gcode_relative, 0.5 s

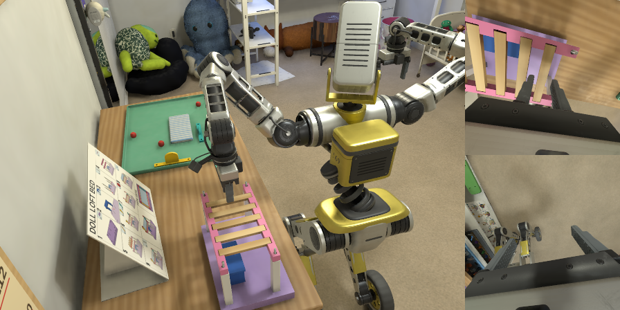R 320 -338 220, 0 0 -100, 0 -100 0, 110. L -121 449 205, 0 0 -100, 100 1 0, 34. Base. Camera -886 568 913, 79 -15 -60, -24 -97 -8

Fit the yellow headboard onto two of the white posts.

T2 G91 G1 X22.2 Y6.8 Z2.3 A0.0 B0.0 C0.0 S30.6
